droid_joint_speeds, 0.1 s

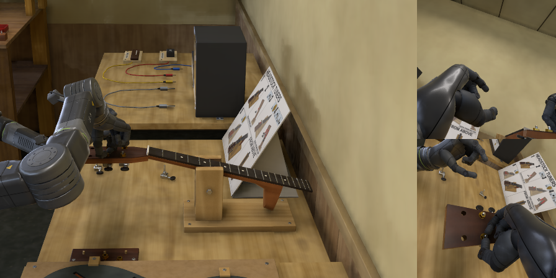R joints 117 29 -86 103 89 -67 31, 498 1 194, 0 0 -100, 69 72 0, 1, tips 17 34 106, 19 57 108, 6 44 68, -10 41 60, -21 40 54. L joints 55 62 -66 113 84 52 23, 533 180 212, 55 -81 21, -38 -47 -80, 20, tips 15 -22 124, 15 -72 125, 6 -43 74, -10 -41 66, -21 -39 59. Torso joints 176. Base. Camera 295 -1468 865, 28 88 -39, 96 -30 2

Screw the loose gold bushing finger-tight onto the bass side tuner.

[0.21, -0.28, -0.16, 0.08, -0.35, -0.63, 1.58, 1.00, 0.000, 0.000, 0.000, 0.000, 0.000, 0.000, 0.000, 0.000, 0.000, 0.000, 0.000, 0.000, 0.000, 0.000, 0.000, 0.19, 0.21, -0.03, -0.06, -0.35, -0.51, -0.07, 0.79, 0.000, 0.000, 0.000, 0.000, 0.000, 0.000, 0.000, 0.000, 0.000, 0.000, 0.000, 0.000, 0.000, 0.000, 0.000, 0.000, 0.000, 0.000, 0.00]
